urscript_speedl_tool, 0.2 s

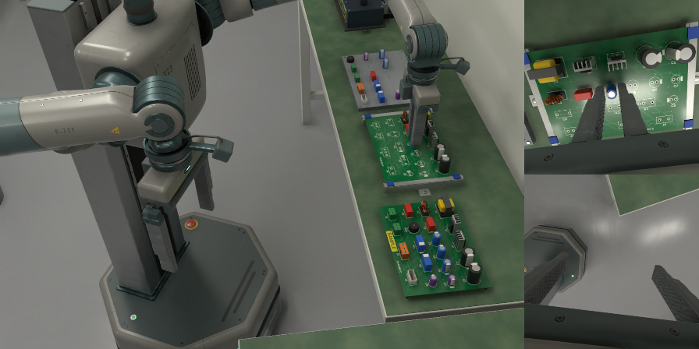R -177 773 683, 0 100 0, -37 0 -93, 128. L 294 989 1148, 0 100 0, 8 0 -100, 21. Base. Camera 1039, -5 69 72, 100 7 0

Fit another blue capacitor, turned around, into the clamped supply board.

speedl(in_tool([0.000, 0.000, 0.000, 0.00, 0.00, 0.00]), a=5) # right
rq_move(0) # right
speedl(in_tool([-0.004, -0.032, -0.078, 0.00, 0.00, 0.00]), a=5) # left
rq_move(214) # left
set_base([0.000, 0.000, 0.00])
